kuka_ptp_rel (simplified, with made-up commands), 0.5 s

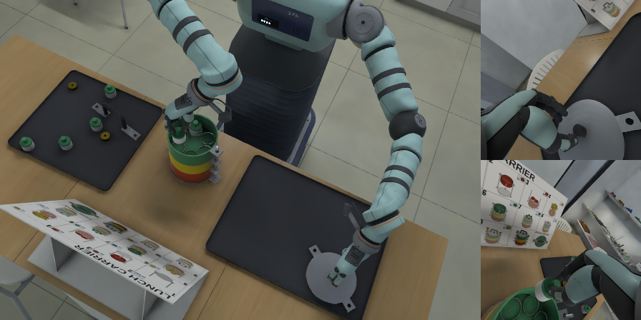R joints 130 37 -97 75 -136 124 -107, 618 -82 244, 0 0 -100, 55 -83 0, 2, tips 13 31 104, 13 52 105, 5 38 53. L joints 68 58 -33 56 89 -69 14, 715 407 63, 0 0 -100, -99 17 0, 30, tips 13 -18 104, 20 -61 105, 5 -61 105. Torso joints 136. Base. Camera 1118 222 1125, -48 -13 -87, -40 91 8

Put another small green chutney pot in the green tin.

R: PTP_REL {A1 -2.67, A2 -3.42, A3 0.31, A4 0.48, A5 -0.39, A6 -0.72, A7 5.48}
R: GRIP(0.0)
L: PTP_REL {A1 -0.08, A2 0.12, A3 0.03, A4 0.24, A5 0.01, A6 -0.03, A7 0.14}
L: GRIP(29.8)
